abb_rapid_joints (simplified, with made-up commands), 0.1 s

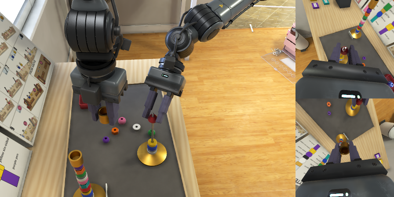R joints 127 19 -141 86 -54 37 -165, 573 -212 285, 0 0 -100, 67 74 0, 29. L joints 71 28 -90 104 -29 -31 -90, 537 -81 183, 51 -60 -62, -77 -64 0, 28. Torso joints 529. Base. Camera 973 -292 738, -64 29 -71, 41 91 0
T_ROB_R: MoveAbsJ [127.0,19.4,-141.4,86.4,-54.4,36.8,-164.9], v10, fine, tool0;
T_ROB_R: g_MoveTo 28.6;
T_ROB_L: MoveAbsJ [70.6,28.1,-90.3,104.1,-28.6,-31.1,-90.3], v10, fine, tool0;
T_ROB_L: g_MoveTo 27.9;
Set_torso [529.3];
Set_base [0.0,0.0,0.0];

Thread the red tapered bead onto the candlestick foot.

T_ROB_R: g_MoveTo 0.0;
T_ROB_L: MoveAbsJ [66.7,27.4,-93.3,100.4,-21.4,-30.4,-96.4], v300, fine, tool0;
T_ROB_L: g_MoveTo 18.8;
Set_base [0.0,-0.2,0.0];
